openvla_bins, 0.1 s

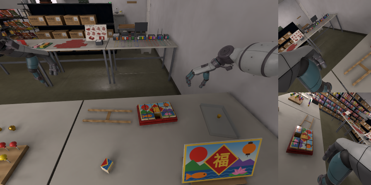R 398 -55 822, -1 78 62, -94 -21 26, 52, tips 21 22 153, 30 94 155, 6 94 155. L -447 -84 571, 0 78 63, -16 62 -77, 52, tips 21 -21 153, 30 -94 155, 5 -94 155. Base. Camera 678, 0 -77 -63

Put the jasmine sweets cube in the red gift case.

130 129 129 129 129 127 112 128 128 128 128 128 128 128 128 128 128 128 128 128 128 128 113 128 128 128 128 128 128 128 128 128 128 128 128
